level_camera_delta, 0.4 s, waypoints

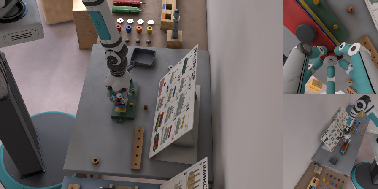R -96 1216 952, 0 100 0, -15 0 -99, 35, tips 0 -25 146, 24 -8 146, 15 21 147, -15 21 146, -25 -8 147. Base. Camera 1346, 0 79 62, 100 0 0

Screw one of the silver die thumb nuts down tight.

R500500500500403500501t500500500i500500500m500500500r499501500l500500500 B500500500
